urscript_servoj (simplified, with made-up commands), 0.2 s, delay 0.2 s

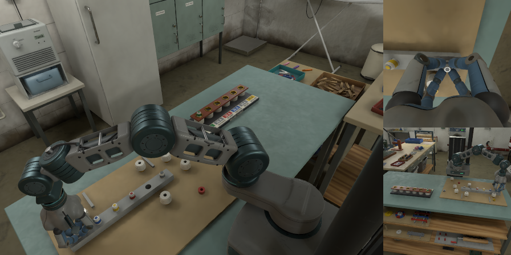R joints -14 -42 53 60 0 67 12, 506 460 61, 0 0 -100, 72 70 0, 15, tips 0 -17 155, 17 0 154, 0 17 154, -17 0 154. Torso joints 578. Base. Camera -34 474 771, 56 -54 -64, -72 -69 -4
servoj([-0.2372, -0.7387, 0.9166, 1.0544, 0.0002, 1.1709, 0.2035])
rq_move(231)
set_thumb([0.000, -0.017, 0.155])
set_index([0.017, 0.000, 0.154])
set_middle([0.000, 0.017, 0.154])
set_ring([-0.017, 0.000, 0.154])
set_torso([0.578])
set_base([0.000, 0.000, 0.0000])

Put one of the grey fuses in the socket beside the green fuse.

servoj([-0.2498, -0.7208, 0.8647, 1.0373, 0.0004, 1.2395, 0.1983])
rq_move(254)
set_thumb([0.000, -0.011, 0.152])
set_index([0.008, 0.000, 0.150])
set_middle([0.000, 0.008, 0.149])
set_ring([-0.008, 0.000, 0.150])
set_base([0.000, 0.000, -0.0003])
